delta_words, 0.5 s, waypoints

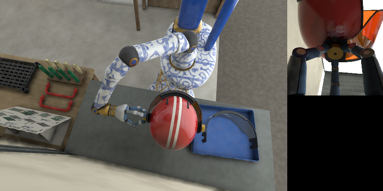R -33 807 200, 98 -2 -21, 17 -52 84, 29, tips 0 -23 145, 19 12 146, -19 11 145. Base. Camera 1012, -4 93 37, 100 4 0

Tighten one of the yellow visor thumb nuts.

R left 1 down 1 tipnear 20 tipleft 5 open 8t500497500i504502500m497502499 B500500500
